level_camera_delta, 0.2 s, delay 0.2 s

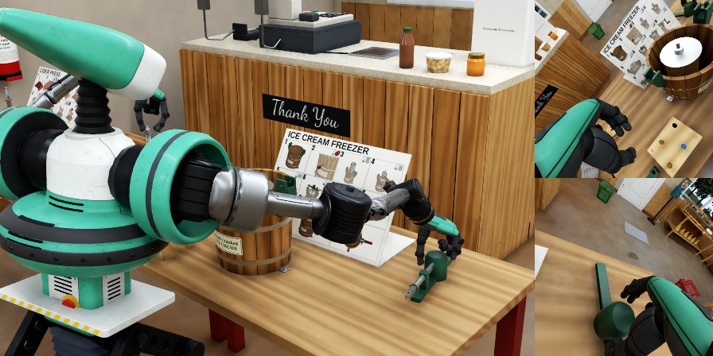R 382 790 1454, -1 100 0, 94 1 35, 72, tips 15 3 124, 24 90 125, 6 90 125, -10 40 66, -22 39 60. L -338 503 1716, -15 99 -7, -88 -17 -45, 24, tips 15 -27 125, 24 -67 125, 6 -67 126, -10 -40 66, -22 -39 60. Base. Camera 846, -2 36 93, 100 4 0

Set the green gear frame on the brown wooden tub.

R499517500500500500499t500500500i500500500m500500500r500500500l500500500 L500500500500500500501t500500500i500500500m500501500r500500500l500500500 B500500500
